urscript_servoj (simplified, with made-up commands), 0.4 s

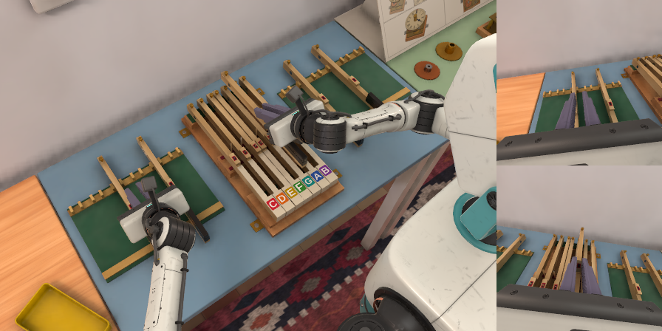R joints 61 11 -67 105 9 -100 -110, 587 -20 997, 82 -6 -57, -7 -100 1, 13. L joints 63 71 -69 113 40 -48 -127, 610 332 968, 81 -6 -58, -7 -100 0, 17. Torso joints 355. Base. Camera 72 448 1870, 41 -33 -85, -63 -78 0
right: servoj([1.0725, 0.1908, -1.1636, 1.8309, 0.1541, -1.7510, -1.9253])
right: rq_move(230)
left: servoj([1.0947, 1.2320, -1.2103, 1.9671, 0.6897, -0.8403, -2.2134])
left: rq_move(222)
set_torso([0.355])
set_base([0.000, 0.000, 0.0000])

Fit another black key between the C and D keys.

right: servoj([1.0685, 0.1398, -1.1894, 1.7756, 0.1271, -1.7336, -1.8999])
right: rq_move(255)
left: servoj([1.0508, 1.2447, -1.2260, 1.9176, 0.6622, -0.7600, -2.2173])
set_base([0.000, 0.000, 0.0001])
